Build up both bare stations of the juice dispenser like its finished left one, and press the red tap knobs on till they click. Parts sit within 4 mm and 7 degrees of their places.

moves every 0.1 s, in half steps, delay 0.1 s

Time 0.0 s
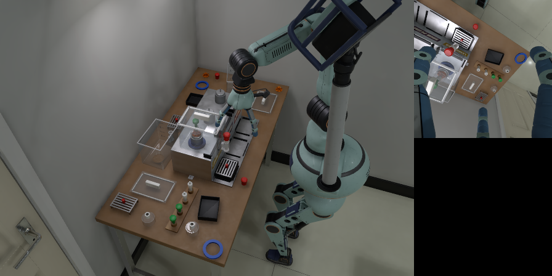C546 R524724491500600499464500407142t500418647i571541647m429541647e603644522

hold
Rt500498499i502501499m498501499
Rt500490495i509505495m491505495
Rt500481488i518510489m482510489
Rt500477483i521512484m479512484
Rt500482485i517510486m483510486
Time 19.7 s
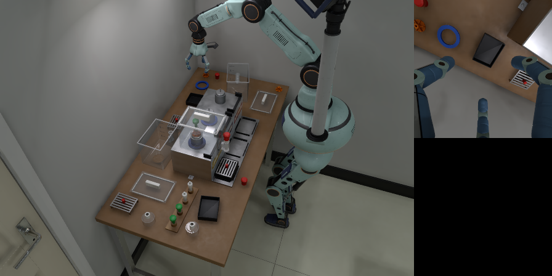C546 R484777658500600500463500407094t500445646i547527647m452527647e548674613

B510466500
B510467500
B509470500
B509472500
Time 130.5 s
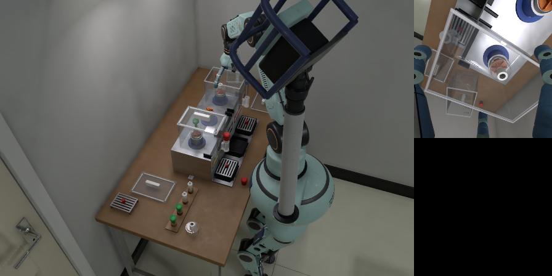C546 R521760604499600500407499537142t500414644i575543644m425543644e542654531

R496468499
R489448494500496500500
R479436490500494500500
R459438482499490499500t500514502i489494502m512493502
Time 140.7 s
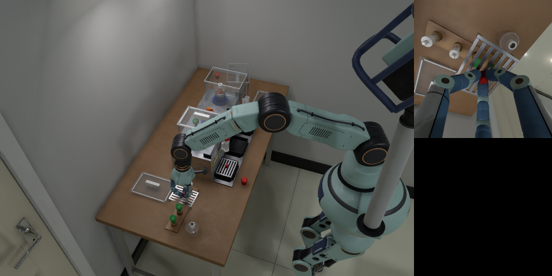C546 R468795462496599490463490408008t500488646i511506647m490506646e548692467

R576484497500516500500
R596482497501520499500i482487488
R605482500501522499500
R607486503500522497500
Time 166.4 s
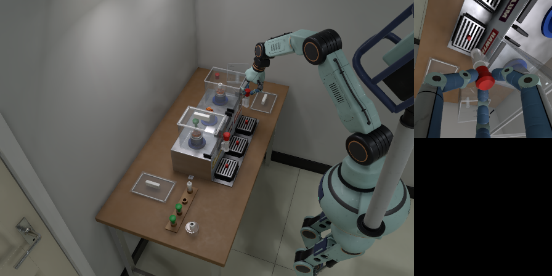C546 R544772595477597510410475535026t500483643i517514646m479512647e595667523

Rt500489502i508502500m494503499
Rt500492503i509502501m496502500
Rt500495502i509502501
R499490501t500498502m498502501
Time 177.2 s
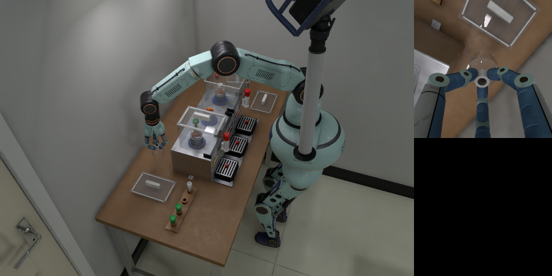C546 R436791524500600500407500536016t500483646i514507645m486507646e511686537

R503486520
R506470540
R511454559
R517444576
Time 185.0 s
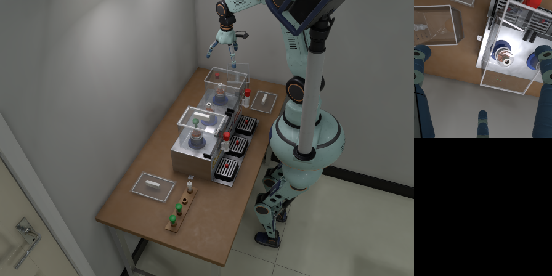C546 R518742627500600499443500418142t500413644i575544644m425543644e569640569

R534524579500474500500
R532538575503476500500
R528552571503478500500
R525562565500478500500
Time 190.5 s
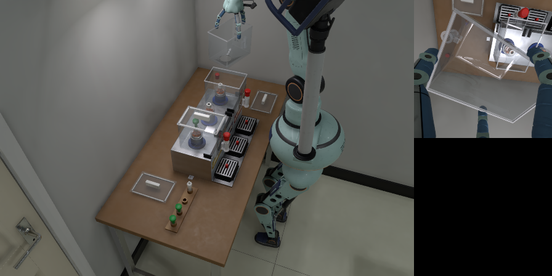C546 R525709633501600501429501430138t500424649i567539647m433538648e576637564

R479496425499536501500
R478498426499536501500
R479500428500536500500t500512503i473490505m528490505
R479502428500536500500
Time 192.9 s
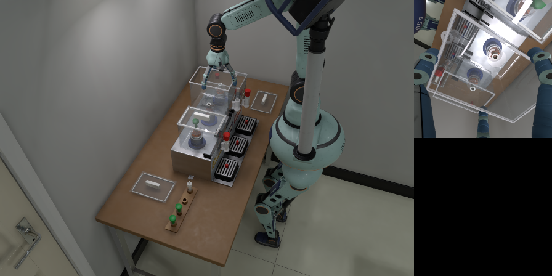C546 R506732567501600500406501535138t500424649i568539647m433539648e583634550

R508522497
R504522499
R501524499
R501526499t499509502i471491505m531490505
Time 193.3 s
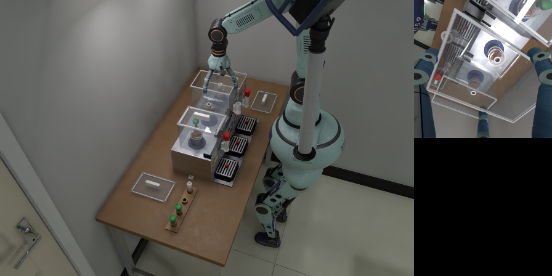C546 R507738567501600500406501535138t500424649i568539647m433539648e582634550

R500524500
R500524500500500503500
R500528500
R500532500
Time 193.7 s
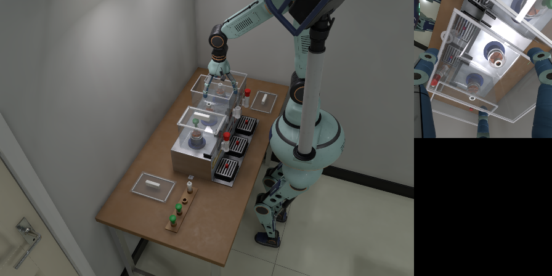C546 R507744566500600500406500535138t500424648i568539647m433539648e579635551

R500536500
R500536500
R500536500
R501536499t499508502i470492505
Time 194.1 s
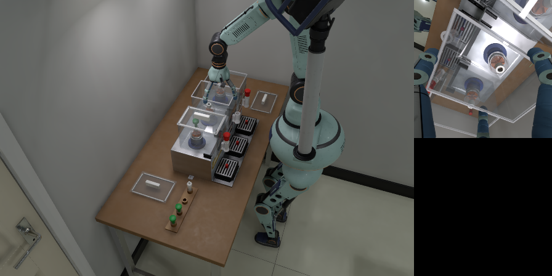C546 R507752566500600500407500535138t500424648i568539647m433539648e574636552

R501534499
R500530500
R500516500
hold
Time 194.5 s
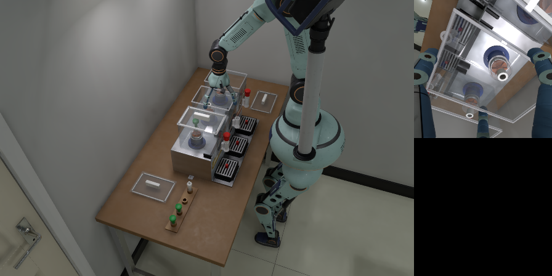C546 R507760567500600500407500536139t500424648i568539647m433539647e569637553

Rt499508502m532491505
Rt499507502
R500498500500500500500t499507502
Rt499507502
Rt499507502
Rt499507502
R500498500t499507502
Rt499507502
Rt499507502m533491505
Rt499507502
Rt499506502i472490505m530489505
R500500500t500503501i487496504m514496504
Rt500499500i500501500m500501500
Rt500498500i502502500m498502500
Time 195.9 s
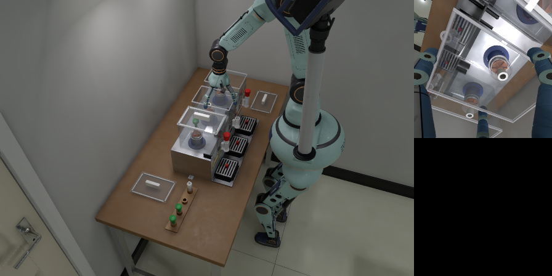C546 R507759567500600499407500536142t500422648i569540647m431540647e569637553

Rt500496499i503502499m497502499
Rt500493497i505503497m495503497
Ri505503497m495503497
Rt500495497i503502498
Rm498501499
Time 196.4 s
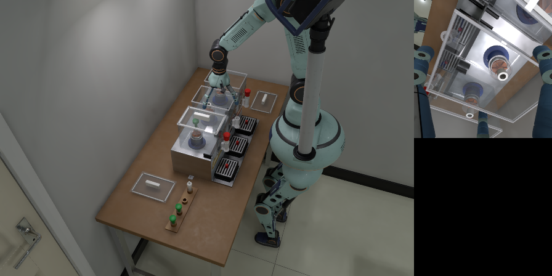C546 R507759567500600499407500535142t500416646i574543645m426543645e569637553

hold
hold
Rt500499500
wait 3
R499484499
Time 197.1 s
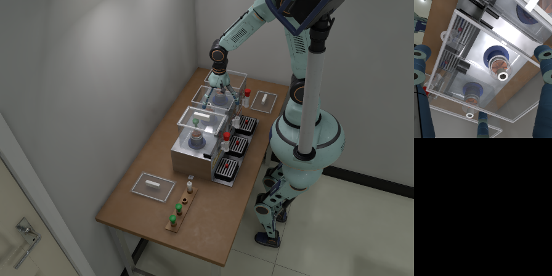C546 R507759567500600500407500535142t500413644i575543644m425543644e569637553

R499460496
R496440487501502499500
R489426475t500502501i499499501m502499501
R478430452500502500500t500515502i490494502m511494502
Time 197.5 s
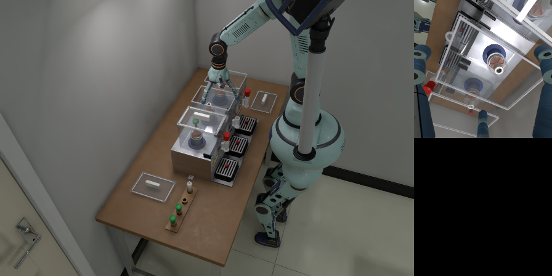C546 R506749565500600500407500536142t500413644i574543644m425543644e574636552

R468446428499504499500t500514502
R461462412499504499500t500510501i491495501
R456474405500504500500t500503500i489494500m511493500
R455482401499506501500t500506500i489494500m511494500
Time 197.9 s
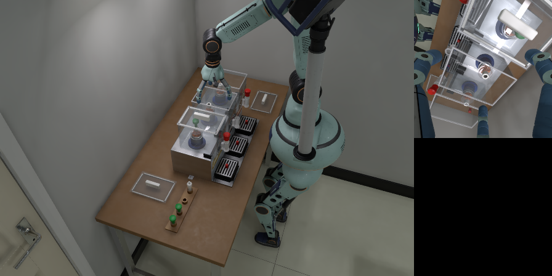C546 R499738548500600500408500539131t500427647i564537646m436537646e576635549

R455486398497506500500t500507500i489494500m511494500
R455490398497506500500t500507500i489494500m511494500
R455494398499504501500t500507500i489494500m511493500
R455502398499504501500t500507500i489494500m511493500
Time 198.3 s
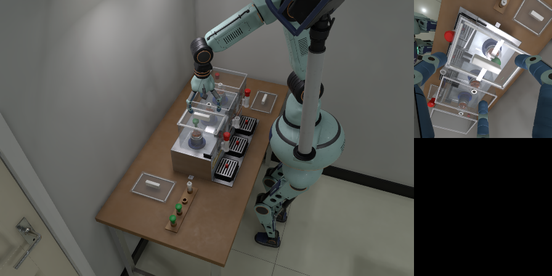C546 R489735526500600500410500543105t500435647i550529646m450529646e568637545

R456508399499506501500t500508500i489494500m511494500
R456522402t500509500i490494500m511494500
R458540407497504500500t500509500i490494500m511494500
R462560416497504500500t500510500i490494500m510494500
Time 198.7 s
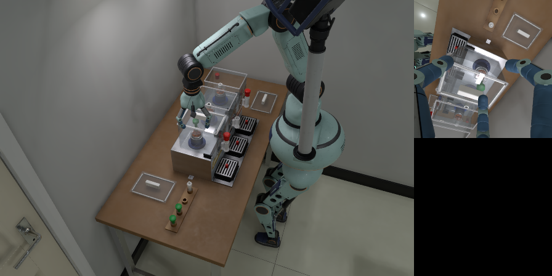C546 R480738504500600501411500546079t500445647i538522646m463522646e556642536

R468574428499504501500t500509500i490494500m510494500
R472586438499504501500t500512500i496497500m504498500
R475594443t500512500i496497500m504498500
R476596448499502501500t500512500i497498500m502499500
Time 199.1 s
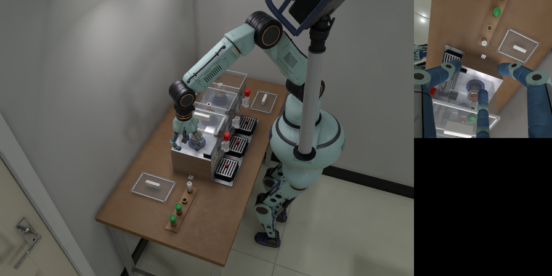C546 R473754488501600500412501548056t500458647i529517647m472516646e542652526

R478598449499502501500t500502500i498499500
R479598450499502501500t500514495i481489492m519489492
R479598450499504501500t500505500i499500500m501499500
R479600450t500517495i482490492m518490492
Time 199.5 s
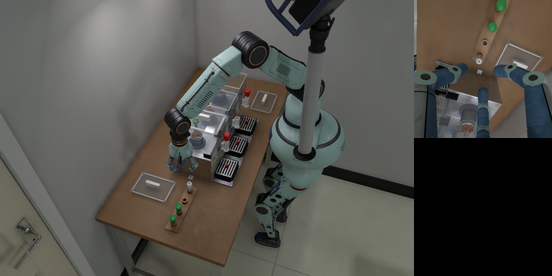C546 R468775477501600500413500550033t500470645i519511644m481511644e531664516

R478600452t500498502i508505503m491505503
R479598456500502500500i507504503m492504503
R483592463
R489578472499502501500
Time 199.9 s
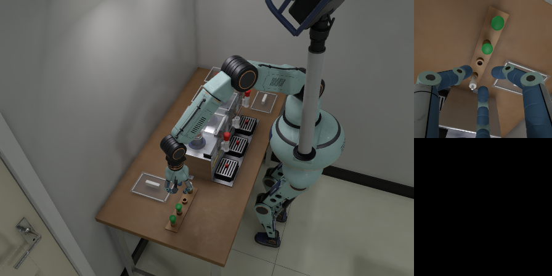C546 R464797466501600501414501552037t500472646i522513646m478513646e523682506

R492556483
R496532493
R499514499
hold
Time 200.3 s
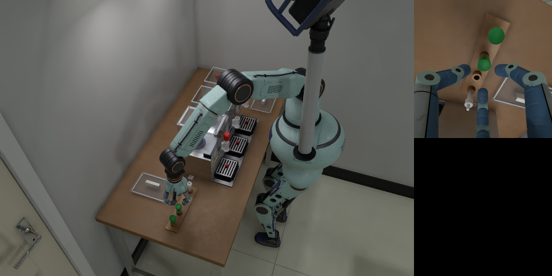C546 R462807463501600500415501552042t500470646i525514647m475514647e519693502

hold
R500502500
R499516501
R496532504499500501500
R497542506
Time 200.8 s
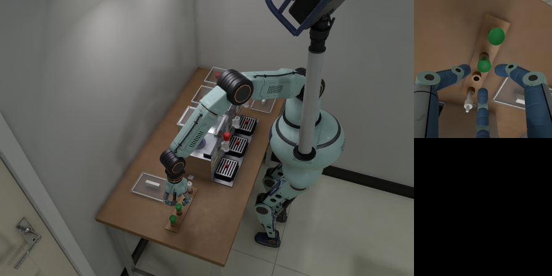C546 R462809463501600500415500552042t500470646i525514647m474514647e519694502

R499542501t500504500i498499500m503499500
R500538500t500503499i495497498m505498498
R500530500t500503500i498499500m503499500
R500516500t500502499i496498499m503498499
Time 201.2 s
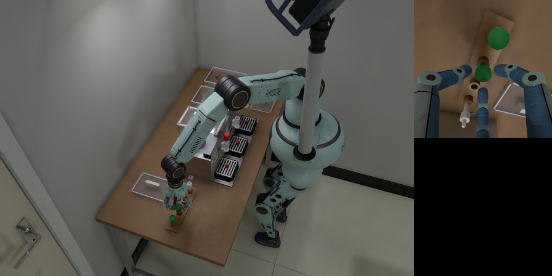C546 R462818464500600500415500552038t500473646i523514646m476514646e517700501

R500506500t500499501i501501501m498501501
Rt500502500i496498499m503498499
Rt500503501i497498501m503498501
Rt500512500i491494500m509495500
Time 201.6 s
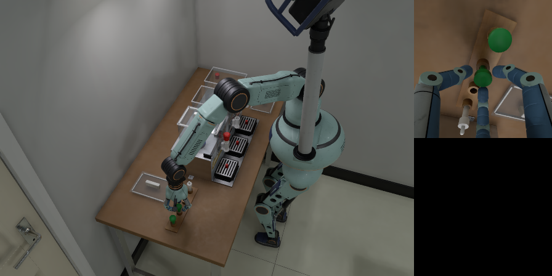C546 R462820464500600500415500552033t500474646i521512646m479512646e516701501

Rt500511501i492495501m509495501
Rt500502499i497498499m503498499
Rt500503496i493496495m506496495
Rt500507495i489493493m510493493
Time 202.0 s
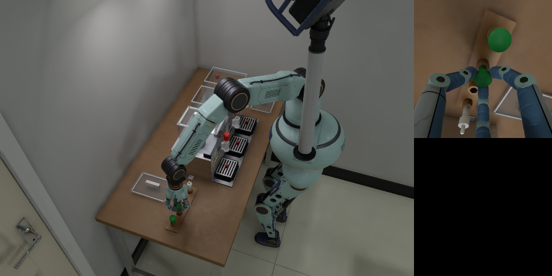C546 R462820463500600500415500552024t500480648i517510648m483511648e516701501

Ri490494494m510494494
Ri491495495m509495496
hold
hold
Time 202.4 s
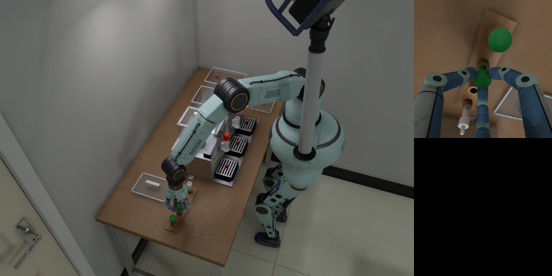C546 R462820464500600500415500552023t500480646i516509646m483509646e516701501

R500476500
R500448500
R501422504
R503404508500498500500
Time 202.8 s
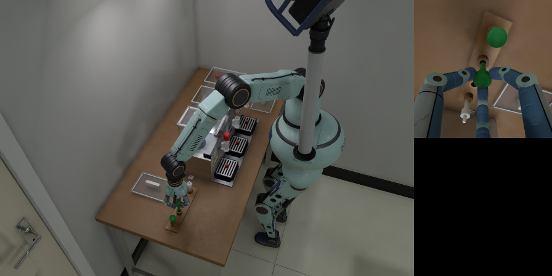C546 R462812464500600499415500552023t500480646i516509646m483510646e517697502

R507398521
R511400534
R515406544
R515408550501498499500
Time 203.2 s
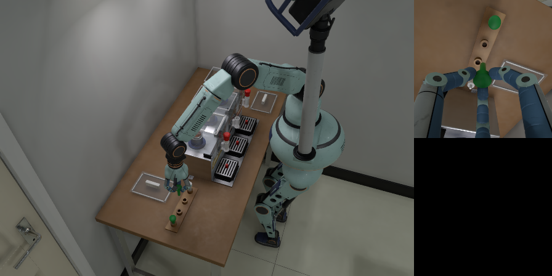C546 R464791469499600499414500551023t500480646i516509646m483510646e523680508

R518410555
R518412555501498499500
R520410557
R518412558501498499500
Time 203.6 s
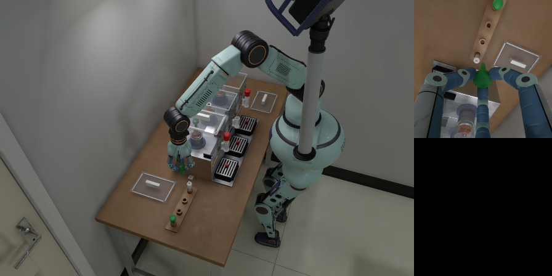C546 R468770481499600499413500550023t500480646i516509646m483510646e531664517

R517412557
R517412557500498500500
R520412557
R521414558501498499500i493496497
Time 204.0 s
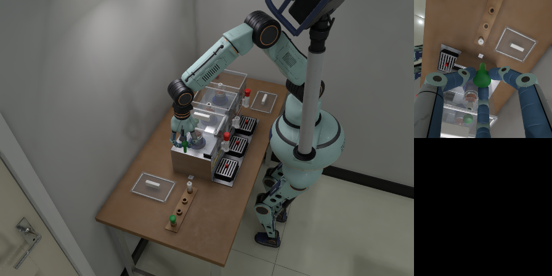C546 R472751494499600499413500549023t500480646i516509645m483511646e542652527

R518414561
R518418564501498499500
R522426571501496499500
R527434578
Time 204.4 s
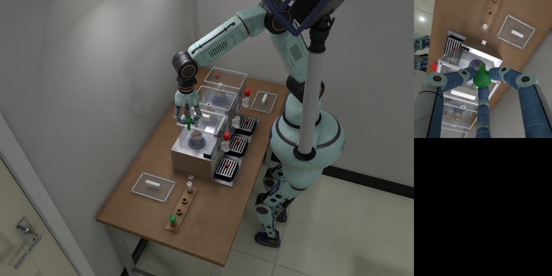C546 R476732508499600499412500547023t500480646i516509645m483511646e553644536

R529448586501498499500m508493496
R531464593501496499500
R532480598
R532492601501498499500
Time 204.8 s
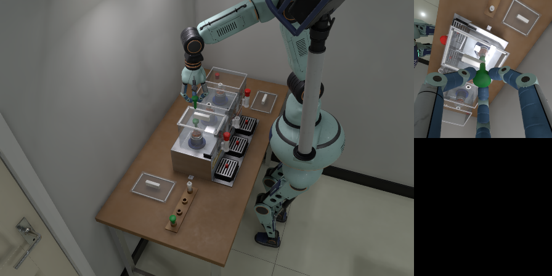C546 R482723525499600499411500545023t500480646i516509645m483510646e564638544

R532502601501496499500
R532508601m508492495
R532514601503496500500
R532518601503496500500
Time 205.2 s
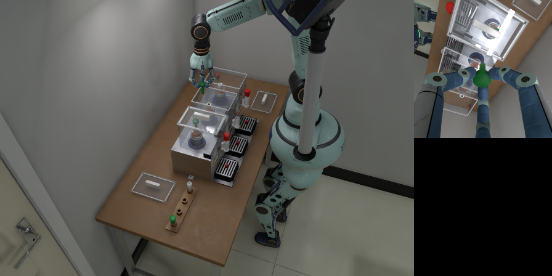C546 R490723550500600499410500543023t500480646i516509645m483510646e573636549

R534522599501496499500
R532524601
R531526599501496499500
R532528598
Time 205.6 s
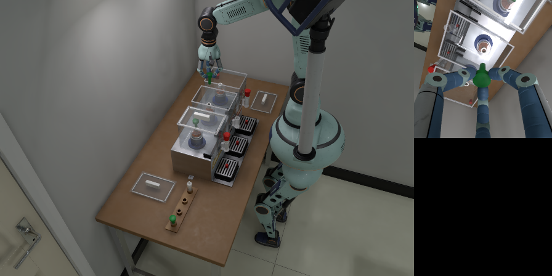C546 R497727569500600499409500540023t500480646i515509645m483510646e577635551

R532532598503496500500
R531536596
R528544593501498499500
R525552588501496499500
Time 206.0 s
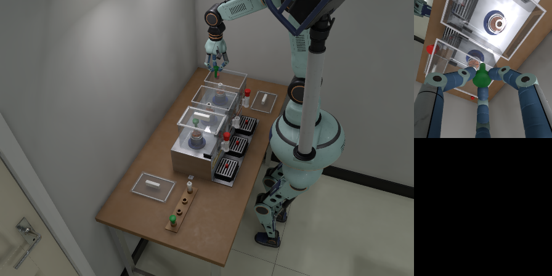C546 R505735593499600499407500538023t500480646i515509645m483510646e575636555

R521564569
R517572551
R510562533
R504544518t500509496i494497498m508492496
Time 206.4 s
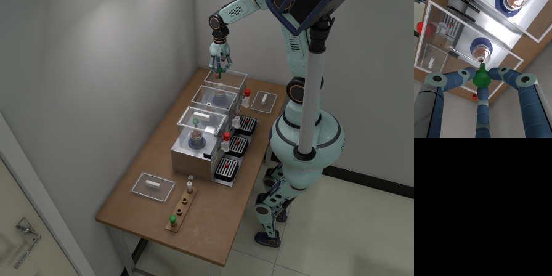C546 R509749607500600499407500536023t500479646i515509645m483510646e568638563

R501522507
hold
hold
hold
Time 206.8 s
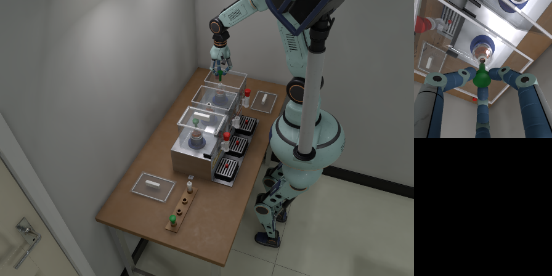C546 R509753609500600500407500536023t500480646i515509646m482510646e565640565

R500506497
R500510497
R500510497500498500500m509491494
R500510500
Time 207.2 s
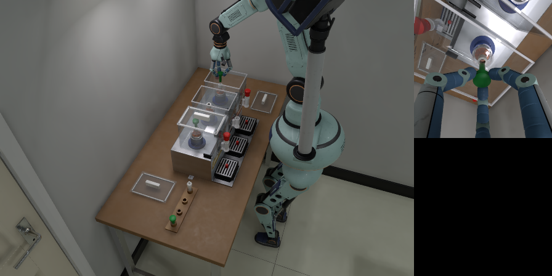C546 R509754608500600500407500536023t500480646i515509646m482510646e565640565

R500512500
R500512500
R500510497
R499510499
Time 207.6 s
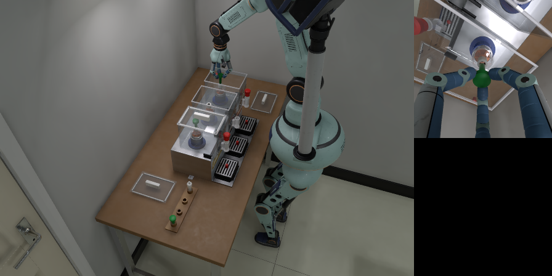C546 R510757608500600500407500535023t500480646i515509646m482510646e564641566

R500512500
R500512500i495496497m509492495
R500510500
R500510500
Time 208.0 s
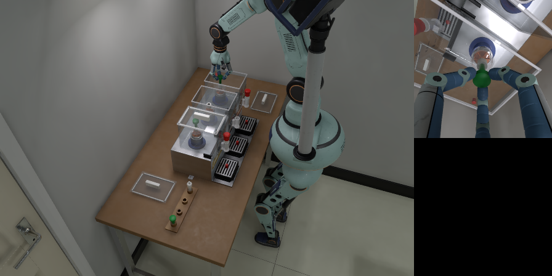C546 R509759608500600500407500535023t500480646i515509646m482510646e563641567

R500512500
R500512500
R500512500
R500510500i496496498
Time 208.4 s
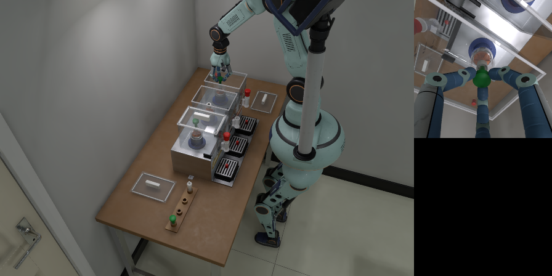C546 R509762608500600500407500536023t500480646i515509645m482510646e562642568

R500510500
hold
R500500500
hold
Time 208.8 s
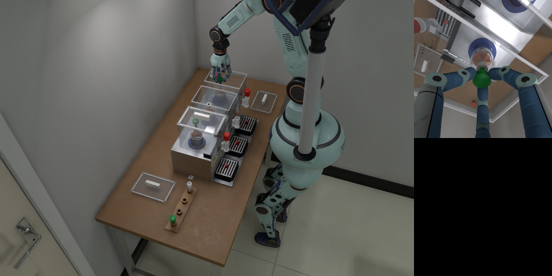C546 R509762608500600500407500536023t500480646i516509645m483510645e561642568

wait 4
Rt500506498i497497499m506494497
Rt500502499i499499499m502498499
Rt500499500i501501500m499501500
Rt500497500i503502500m497502500
Rt500496500i504502500m496502500
R500500500
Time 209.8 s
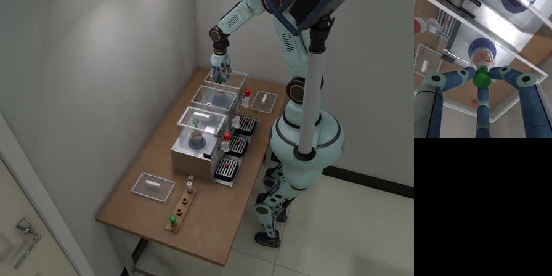C546 R509762608500600500407500536025t500478646i517510646m481511646e561642568

Ri504502500
Rt500498501i503502501m499501501
R500494500i503502501m499501501
R500476503
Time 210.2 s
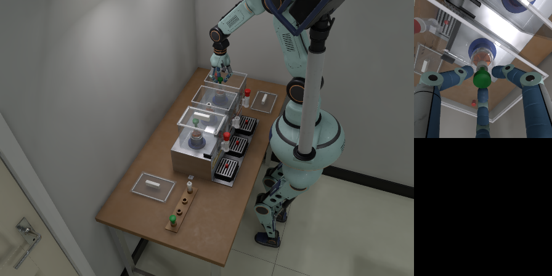C546 R509762608500600500407500536034t500475646i521512646m478513646e561642568

R500454506500502500500t500495499i505503500m496502500
R500440517501502501500t500496499m496502500
R501438535501504501500t500496500
R501450561503506503500
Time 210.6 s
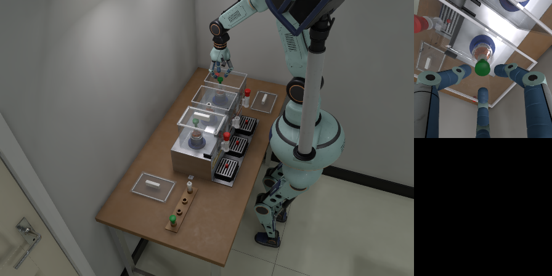C546 R509753610499600500407499536042t500470646i525514646m475514646e565640566

R500466582504508504500
R498482595506510506500
R500494599506510506500
R500506602507510507500
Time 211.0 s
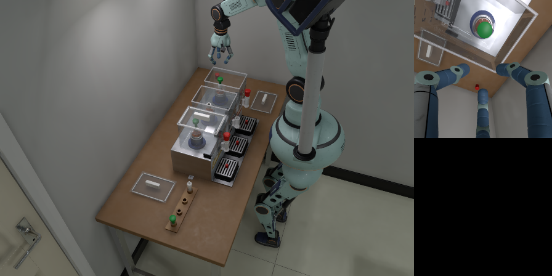C546 R509745626496600503409495542046t500469647i527515646m474515647e565641570

R501522598507510507500
R501542592504510507500
R500556585504510507500
R500566579506508506500
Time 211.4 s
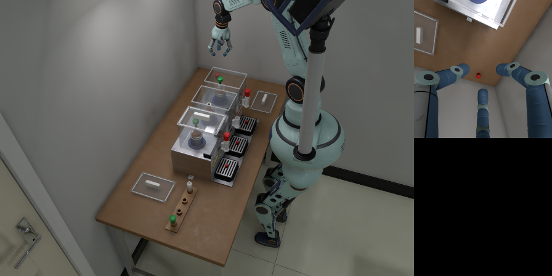C546 R509750648491599506413489548046t500469647i527515646m474515647e561647582

R500572574506508506500
R498576572506508506500
R498576572506508506500
R500576571503506506500
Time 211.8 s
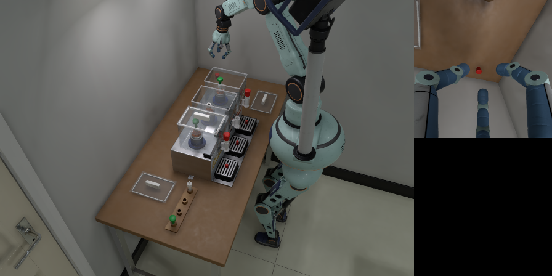C546 R509763663488599509416485553046t500469647i527515646m474515647e556658596

R501576569503506506500
R498576569506508506500
R500578568506508506500
R498578566504506507500
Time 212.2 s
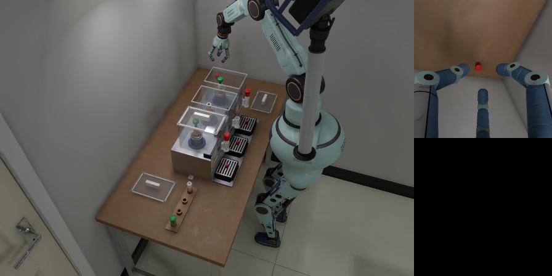C546 R509781681485598513421480558046t500469647i527515646m474515647e553672610

R498580566503506506500
R500582565504508504500
R498582561506508506500
R497578554504506507500
